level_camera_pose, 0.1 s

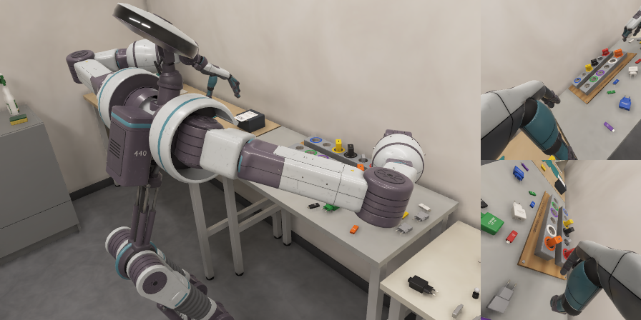R 490 893 1344, 38 92 7, -23 2 97, 32, tips 21 22 153, 22 95 155, 9 54 93. L -143 683 1771, 0 100 0, -92 0 -39, 119, tips 22 14 152, 30 -130 154, 6 -130 154. Base. Camera 1008, -5 50 87, 100 9 0
R622723586538592507477502597032t500500500i500500500m500500500 L464671693500600500408500461119t500500500i500500500m500500500 B500500500

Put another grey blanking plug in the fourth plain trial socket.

R630728577526596508466501594032m500501500
